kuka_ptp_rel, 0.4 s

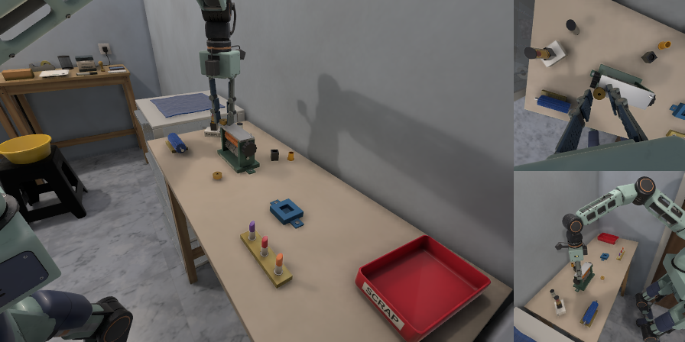R joints 27 56 60 80 -49 72 -157, 607 69 128, 1 0 -100, 24 -97 0, 34. Torso joints 369. Base. Camera 94 -440 388, 68 50 -54, 60 -80 1

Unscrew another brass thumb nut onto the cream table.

PTP_REL {A1 -3.21, A2 -3.89, A3 -7.62, A4 -0.22, A5 6.75, A6 -3.10, A7 34.31}
